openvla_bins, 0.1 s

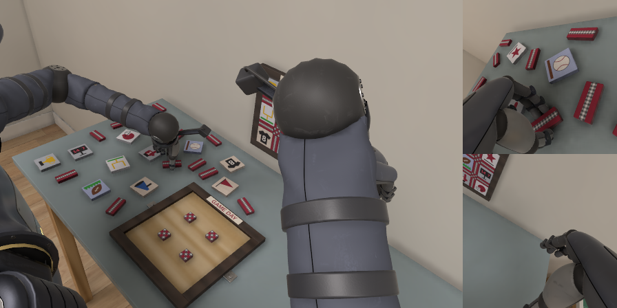R 130 68 482, -7 78 62, 78 -35 52, 96, tips 15 -12 123, 21 106 124, 4 106 125, -13 107 122, -28 104 102. L -176 22 1088, -7 78 62, 14 63 -77, 22, tips 15 -27 125, 24 -65 125, 6 -64 125, -10 -40 66, -21 -39 60. Camera 721, 7 -78 -62

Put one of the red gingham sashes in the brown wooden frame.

128 128 128 128 128 128 255 128 128 128 128 128 128 128 128 128 128 128 128 128 128 128 128 128 128 128 128 128 17 128 130 128 128 126 128 128 126 128 128 128 128 128 128 128
